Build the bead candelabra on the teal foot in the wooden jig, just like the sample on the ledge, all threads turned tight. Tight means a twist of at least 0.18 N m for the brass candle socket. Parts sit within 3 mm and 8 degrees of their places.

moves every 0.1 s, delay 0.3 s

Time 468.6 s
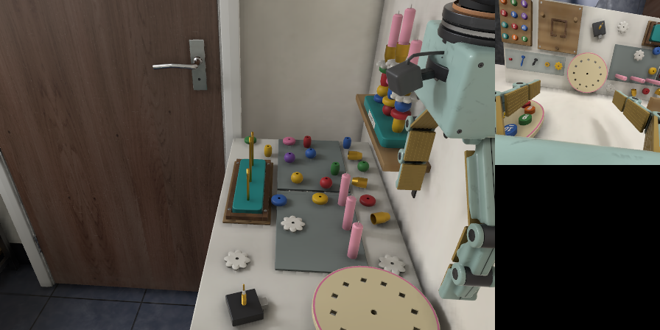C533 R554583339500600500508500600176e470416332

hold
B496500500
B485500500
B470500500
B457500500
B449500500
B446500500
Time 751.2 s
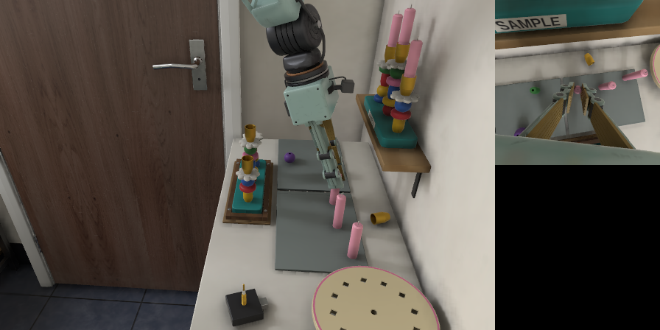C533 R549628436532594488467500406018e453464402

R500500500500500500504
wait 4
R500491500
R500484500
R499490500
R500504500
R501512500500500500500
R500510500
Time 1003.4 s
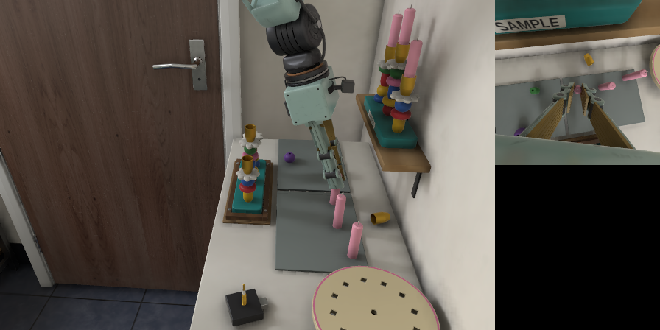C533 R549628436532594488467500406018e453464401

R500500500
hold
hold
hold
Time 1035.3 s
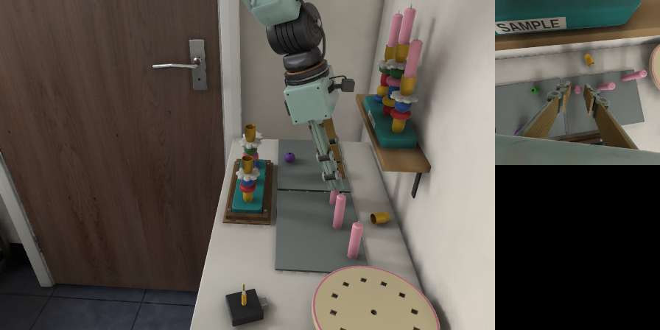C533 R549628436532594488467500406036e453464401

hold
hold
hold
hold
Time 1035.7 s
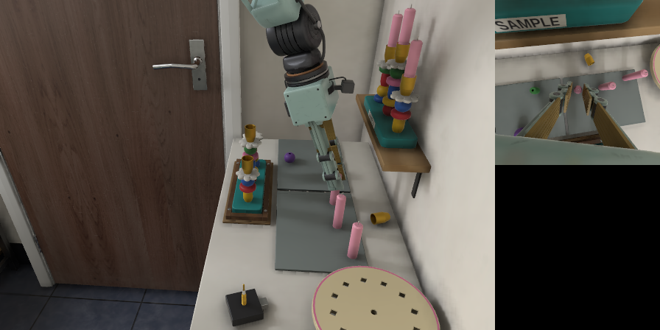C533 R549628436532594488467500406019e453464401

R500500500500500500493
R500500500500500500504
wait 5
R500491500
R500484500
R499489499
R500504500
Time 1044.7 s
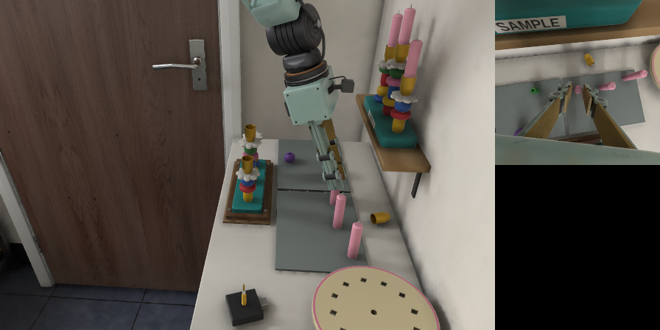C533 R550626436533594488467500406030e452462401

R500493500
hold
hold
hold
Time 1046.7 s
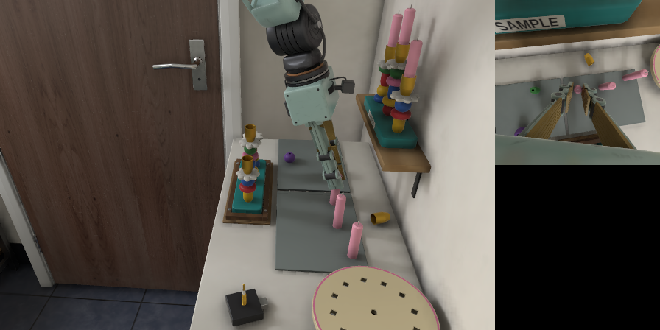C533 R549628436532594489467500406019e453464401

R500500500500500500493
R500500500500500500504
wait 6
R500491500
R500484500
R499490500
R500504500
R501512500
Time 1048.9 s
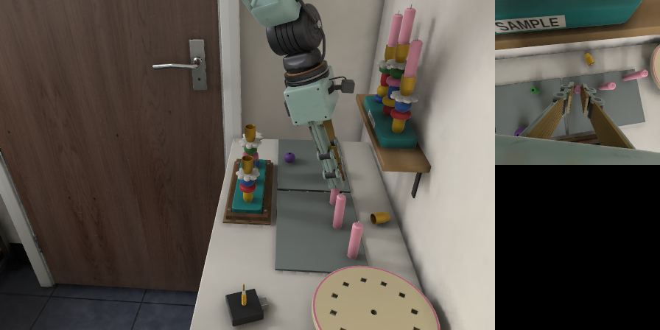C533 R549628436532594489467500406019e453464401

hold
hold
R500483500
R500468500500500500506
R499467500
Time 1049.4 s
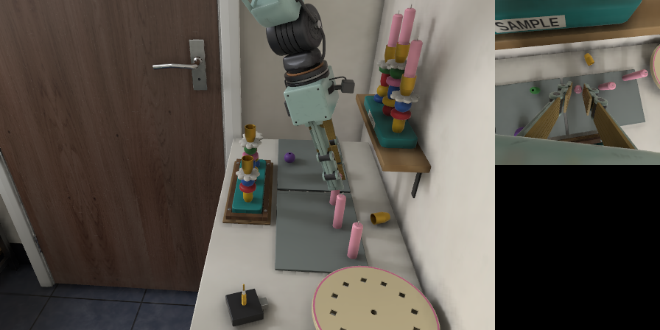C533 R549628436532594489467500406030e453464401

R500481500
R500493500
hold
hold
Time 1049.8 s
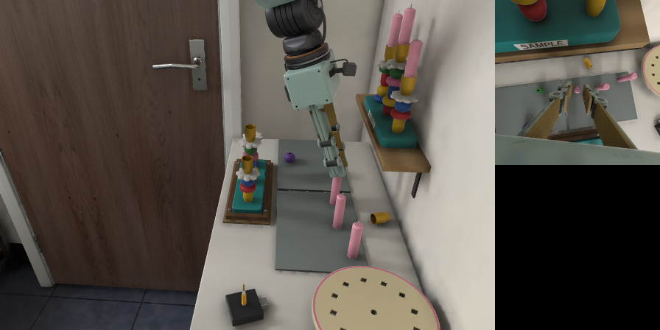C533 R549617436533594489467501406036e449457399

hold
hold
hold
R501515500
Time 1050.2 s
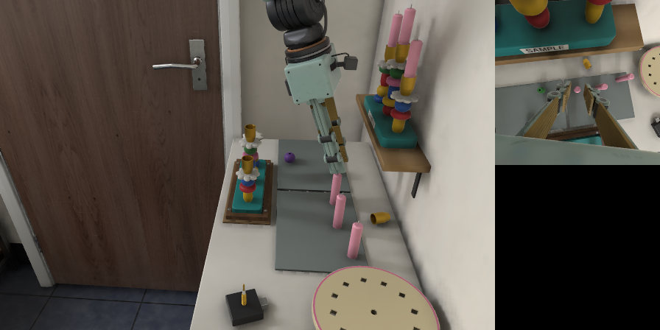C533 R549616436532594489467500406036e449456399

R501529500
R501533499
R499522499
R500510500
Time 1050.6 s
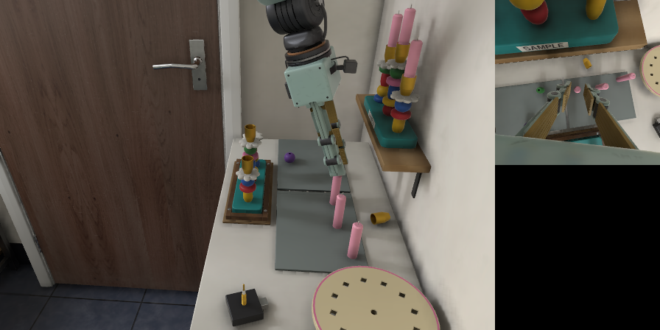C533 R550622436532594489467500406036e451460400

hold
hold
R499499500500500500478
hold
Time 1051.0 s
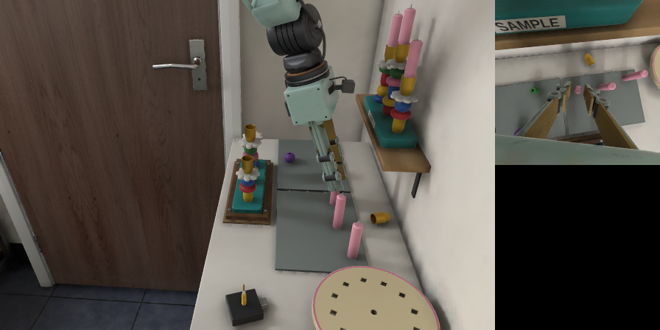C533 R550628436532594489467500406036e453464401

hold
hold
hold
hold
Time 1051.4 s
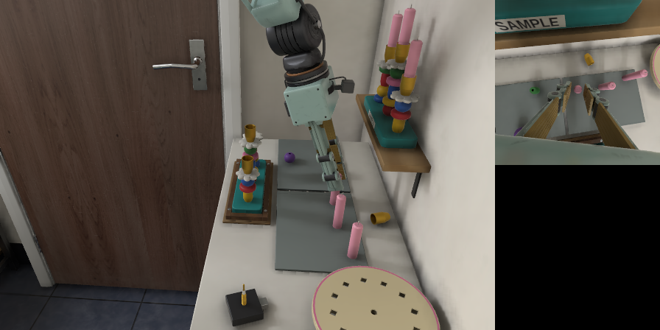C533 R549628436532594489467500406023e453464401

hold
R500500500500500500493
R500500500500500500504
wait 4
R500493500
R500487500
R500491500
R500502501
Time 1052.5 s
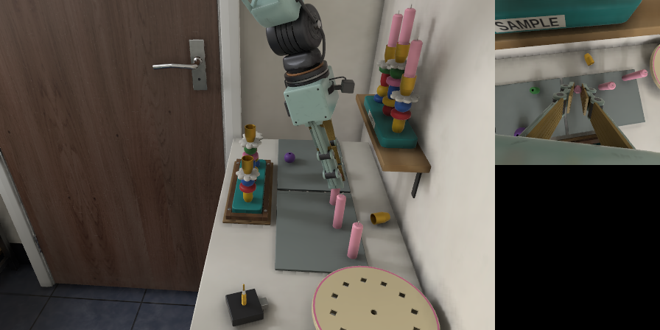C533 R549627436532594489467500406018e452463401

R501509501
R500509500
R500506500
hold
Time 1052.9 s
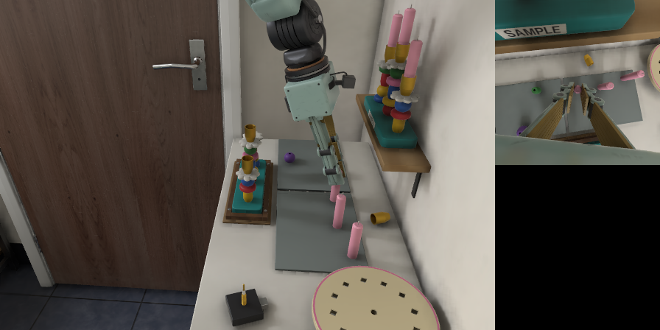C533 R549626436532594489467500406018e452463401

hold
hold
R500500500500500500511
hold
hold
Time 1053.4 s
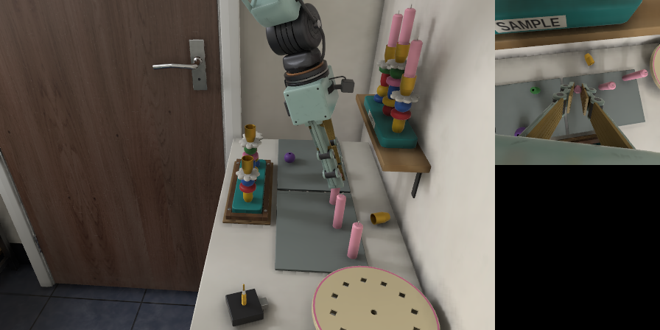C533 R549628436532594489467500406018e453464401

hold
hold
hold
hold
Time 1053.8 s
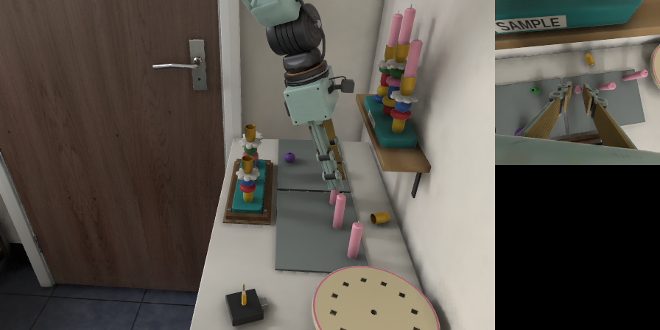C533 R549628436532594489467500406030e453464401

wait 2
R500483500
R500468499500500500506
R499467499
R500481500
R500493500
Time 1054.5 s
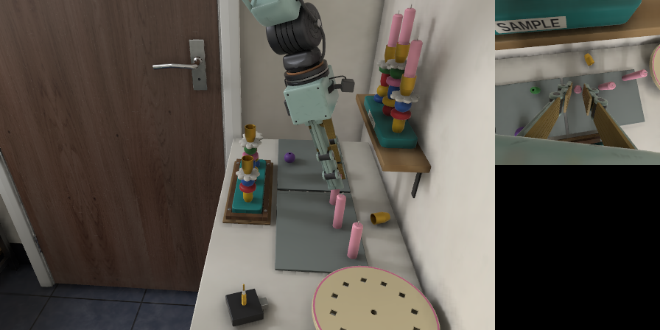C533 R550623436533594489467500406030e450459400

hold
hold
hold
hold
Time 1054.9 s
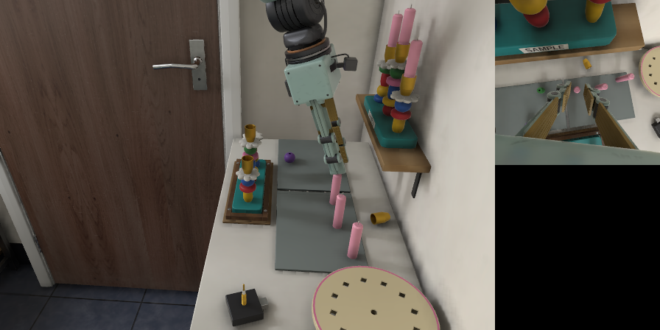C533 R549616436532594489467500406036e449456399

hold
R501516500
R501530500
R501533501
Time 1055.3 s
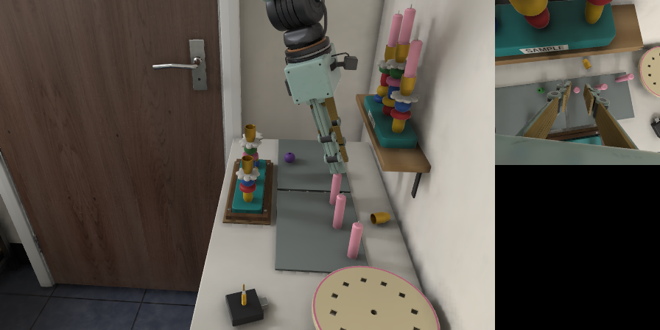C533 R549616436532594489467500406036e449456399

R500522500
R500510500
hold
hold
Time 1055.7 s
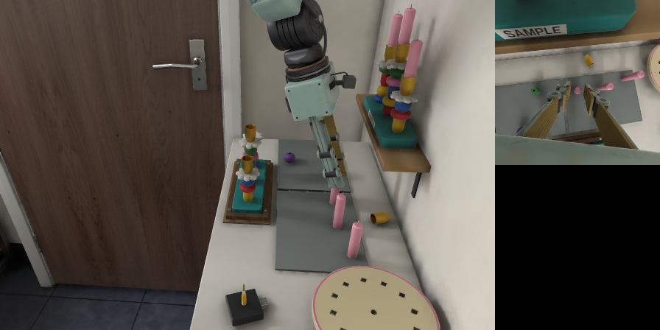C533 R550627436532594488467500406036e453463401

R500499500500500500478
hold
hold
hold
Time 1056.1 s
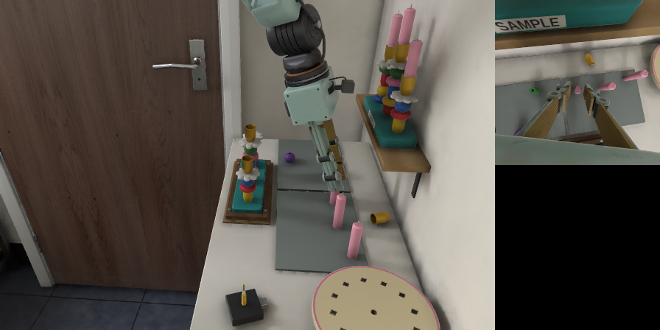C533 R550628436532594489467500406036e453464401

hold
hold
R499500500500500500493
R499500500500500500504
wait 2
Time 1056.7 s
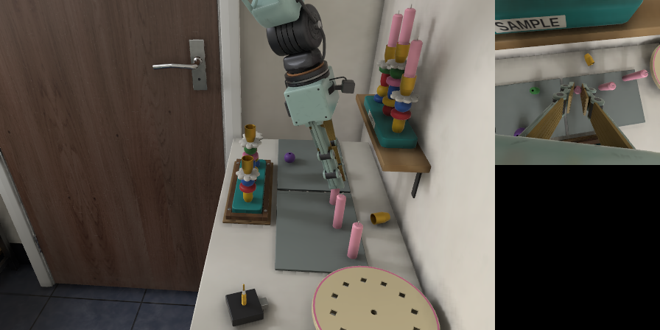C533 R549628436532594489467500406019e453464401

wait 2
R501491500
R501484500
R500490500
R500504500
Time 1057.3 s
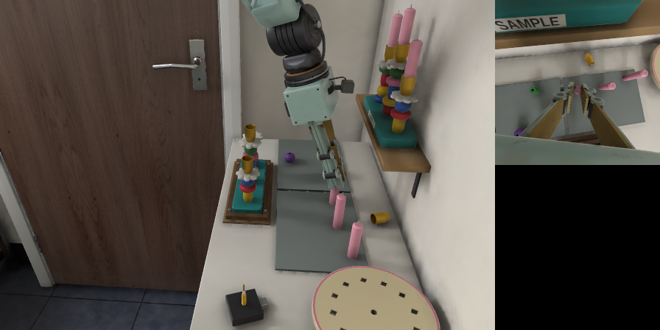C533 R550627436533594489467500406018e452463401

R501512500
R500510500
R500506500
hold
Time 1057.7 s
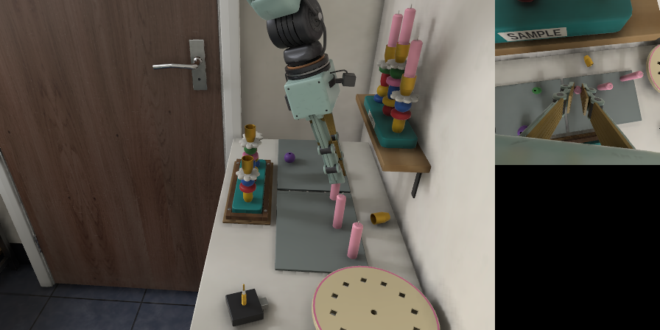C533 R549626436532594488467500406018e452463401

hold
hold
R500501500500500500511
hold
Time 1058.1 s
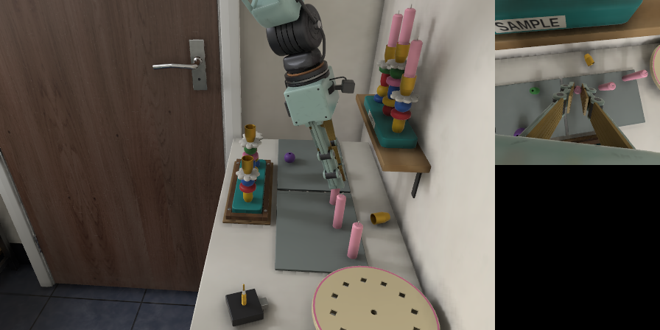C533 R550628436532594489467500406018e453464401

R500500500
hold
hold
hold
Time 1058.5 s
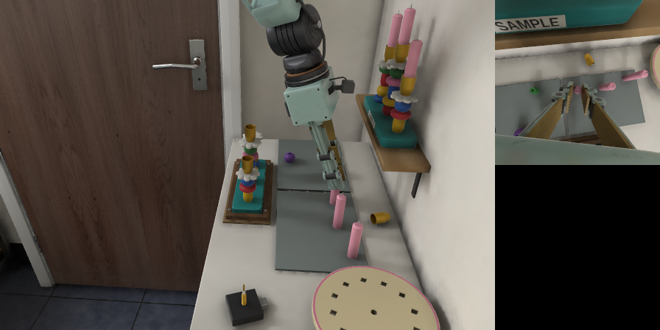C533 R550628436532594489467500406030e453464401

R500483500
R500468500500500500506
R499467500
R500480501
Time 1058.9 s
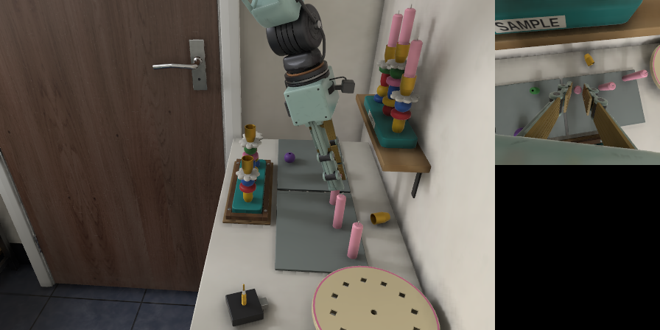C533 R550624436533594489467500406030e452462401

R500493500
hold
hold
R500500501
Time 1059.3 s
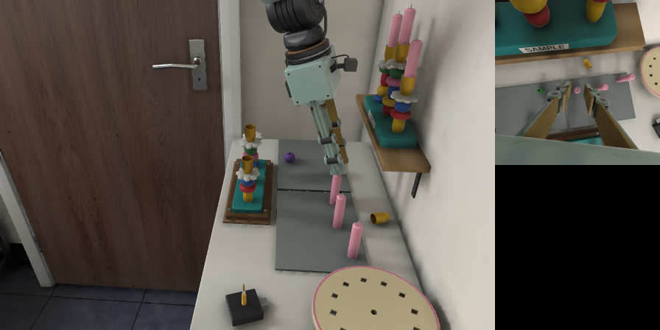C533 R549616436532594489467500406036e449456399

hold
hold
hold
R500516500
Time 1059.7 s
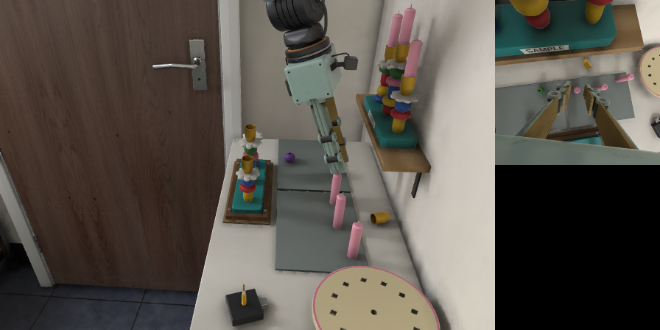C533 R549616436532594489467500406036e449456399

R500530500
R501533500
R500522499
R500510500
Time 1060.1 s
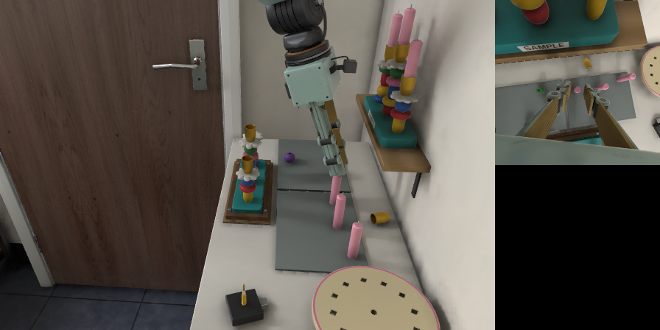C533 R549624436532594488467499406036e451460400

hold
hold
R500499500500500500478
hold
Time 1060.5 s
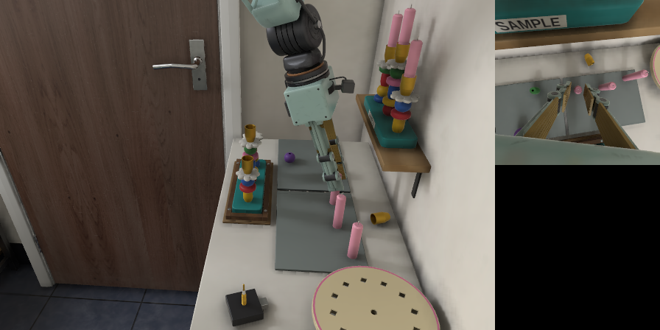C533 R550628436532594488467500406036e453464401

hold
hold
hold
hold
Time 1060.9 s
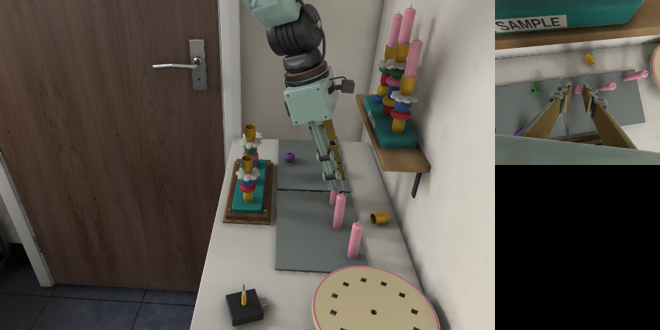C533 R550628436532594488467500406019e453464401

R500500500500500500493
R500500500500500500504
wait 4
R500491500
R500484499
R499490499
R500504500
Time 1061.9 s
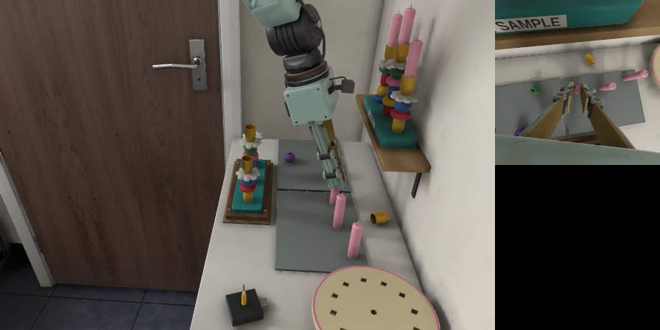C533 R550626436533594488467500406019e452463401

R501512500
R500510500
R500506500501500500500
hold
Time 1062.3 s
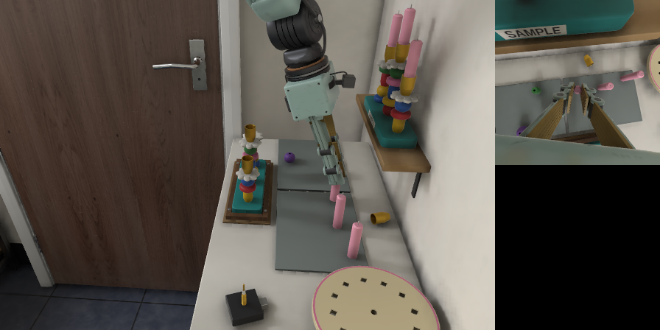C533 R550627436532594488467500406018e452463401

hold
hold
R500501500500500500511
hold
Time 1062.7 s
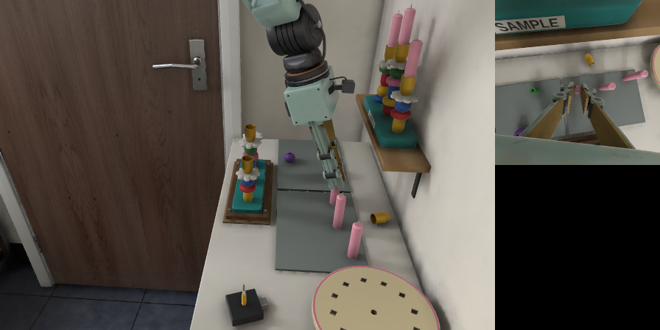C533 R549628436532594489467500406018e453464401

R500500500
hold
hold
hold
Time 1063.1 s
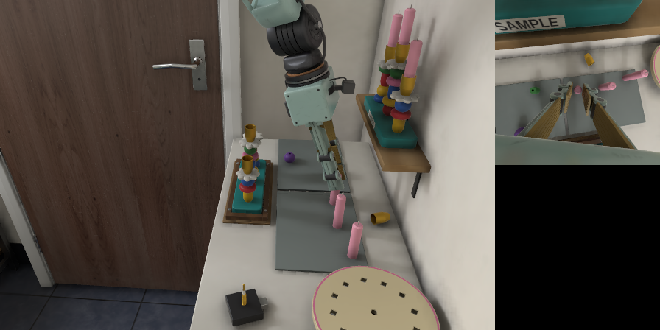C533 R550628436532594489467500406030e453464401

hold
hold
hold
hold
